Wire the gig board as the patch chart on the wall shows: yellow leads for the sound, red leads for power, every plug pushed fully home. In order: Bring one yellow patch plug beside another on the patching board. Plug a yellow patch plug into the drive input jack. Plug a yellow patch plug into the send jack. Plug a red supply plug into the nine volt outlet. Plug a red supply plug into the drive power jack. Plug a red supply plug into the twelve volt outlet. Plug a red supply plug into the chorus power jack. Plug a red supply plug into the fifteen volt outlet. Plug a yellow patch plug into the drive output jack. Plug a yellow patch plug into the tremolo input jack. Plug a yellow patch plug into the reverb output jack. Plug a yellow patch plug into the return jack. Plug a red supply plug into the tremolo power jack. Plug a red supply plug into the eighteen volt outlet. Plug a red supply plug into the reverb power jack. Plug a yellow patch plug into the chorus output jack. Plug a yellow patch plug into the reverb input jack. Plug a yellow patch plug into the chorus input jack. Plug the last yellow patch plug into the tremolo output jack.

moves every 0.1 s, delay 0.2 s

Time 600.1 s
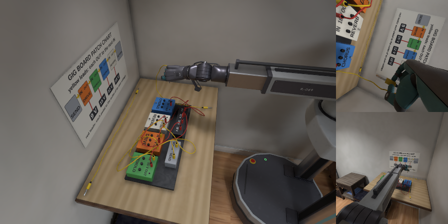C546 R497650470471544585405500468000t518536604i519559604m507532569r492529564l483531556e562623433

R500509498501500500500
R500517495503500500500
R500525492504500500500
R500536490504500500500
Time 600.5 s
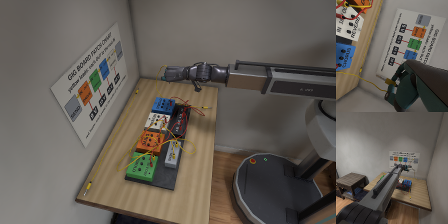C546 R497652470471543586405501468000t518536604i519559605m507532569r492529564l483531556e562627431

R500546489504500500500t500505497i501494496m500500501
R500553490504500500500t500504497
R499555492503500499500t500505497i501493496
R499549496502500499500t500507496i501492496
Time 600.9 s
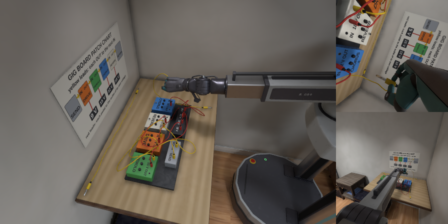C546 R497668465471537588405502468000t518536604i519559604m507532569r492529564l483531556e562644426

R500540499t500508495i502491495
R500530500t500509494i502490494
R500522501t501508495i502491495
R500514501t501509494i502490494
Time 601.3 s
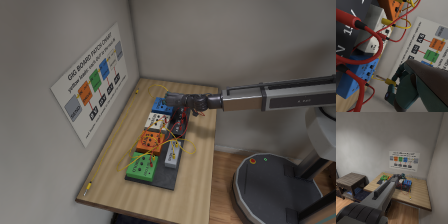C546 R497688463472535589405504468000t518536604i519559604m507532570r492529564l483531556e561659425

Rt500505497i501494497
Rt500504497i501495497
hold
R500500501
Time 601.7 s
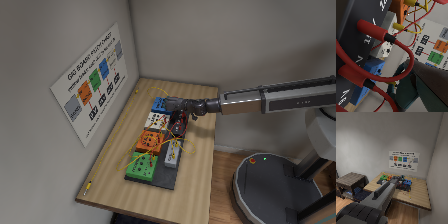C546 R497692463472535589405504468000t518536604i519559604m507532570r492529564l483531556e561662425

hold
hold
hold
R500503501503500499500
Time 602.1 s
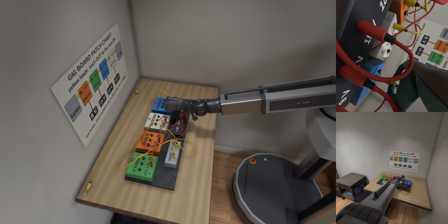C546 R497692463472535589405504468000t518536604i519559604m507532570r492529564l483531556e561662425

R501506501506500498500
R501505501505500499500
R500502501
hold
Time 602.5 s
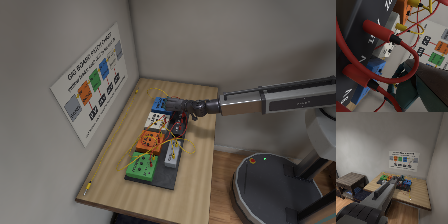C546 R498694463472531591405507469000t518536604i519559604m507532570r492529564l483531556e561664424

hold
hold
R500500501499500501500
R499500500496500503500
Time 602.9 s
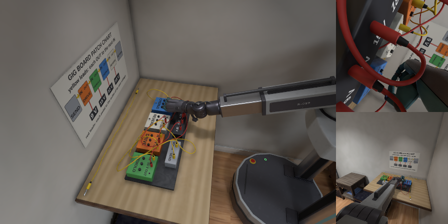C546 R498694463472530591405507469000t518536604i519559604m507532570r492529564l483531556e560665424

R499501500495500504500
R500502501
R500504501
R500505501
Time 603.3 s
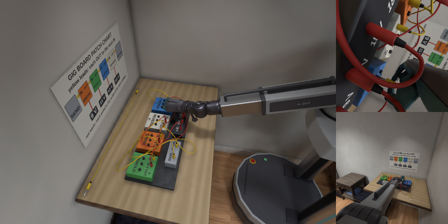C546 R497694463471533590405502469000t518536604i519559604m507532570r492529564l483531556e561665424

R500505501
R500505501
R500504501
hold
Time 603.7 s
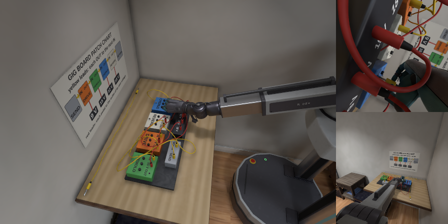C546 R497696463471533590405502468000t518536604i519559604m507532570r492529564l483531556e561667424

R500501501
hold
hold
Ri501493496l500500501
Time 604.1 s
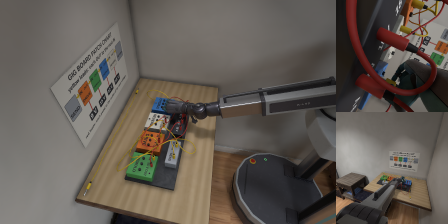C546 R497697463471533590405502468000t518536604i519559604m507532570r492529564l483531556e561667425

R500501501t500507496i501491495r500500499
R500503501
R500505501i502491495
R500505501
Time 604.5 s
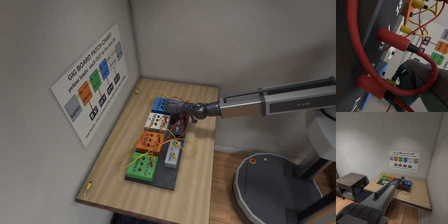C546 R498697463471533590405502468000t518536604i519559604m507532570r492529564l483531556e561668425

R500506501t501508495
R500507501t501510494i502489493
R499507501t501512493i502487492
R499507501t502514491i503485490
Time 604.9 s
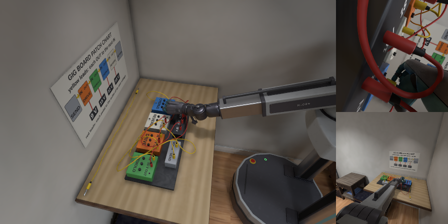C546 R498699463471533590405502469000t518536604i519559604m507532570r492529564l483531556e561670425

R499508501t502516490i503484489
R500509501t503517488i502483488
R500510501500500500500
R499510501i503484489
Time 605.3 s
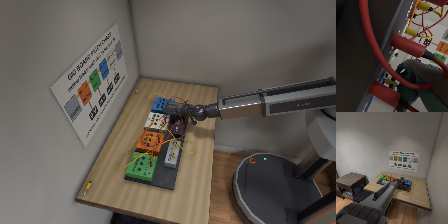C546 R498701463471533590405502468000t516536604i520558603m507532570r492529564l483531556e561671425

R499510501500500500500
R499509501
R499508502
hold
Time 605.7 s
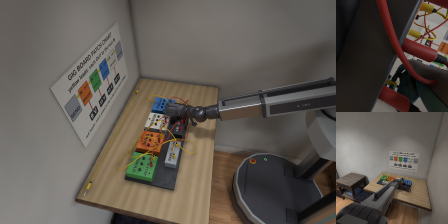C546 R498704463471534589405501468000t516537604i519558603m507532570r492529564l483531556e560673425

R499501501500500500500
hold
hold
hold
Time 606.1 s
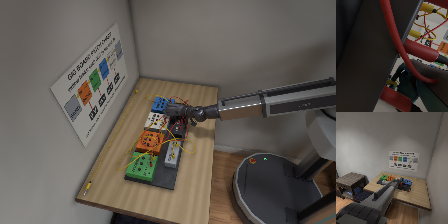C546 R498703463471535589405501468000t516537604i519557602m507532570r492529564l483531556e561672425

hold
hold
R499500501
R499499501
R499499501
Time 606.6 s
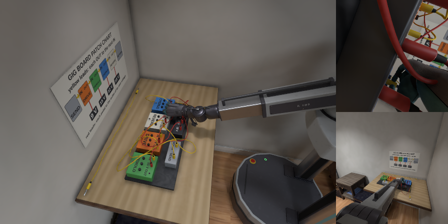C546 R498703463471534589405501468000t516537604i519557603m507532570r492529564l483531556e561672425

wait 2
Rt501509494i501492495
Rt499500500i500501500r500500501
Rt500499500r500499500
Rr500500499
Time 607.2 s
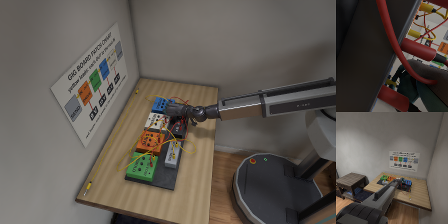C546 R498703463471534589405502468000t517536605i519559603m507532570r492529564l483531556e561672425

Rt500499499i500501500r500500499
Rt500499499m500500501r500501500
Rt500495499i499505501m500500502r500500501l500500501
Rt500491500i498509502m500501507r499501506l500500506
Rt501492501m500501506l500500509
Rt500497499i499504501m499503511l500500510
Rr500502507l500500504
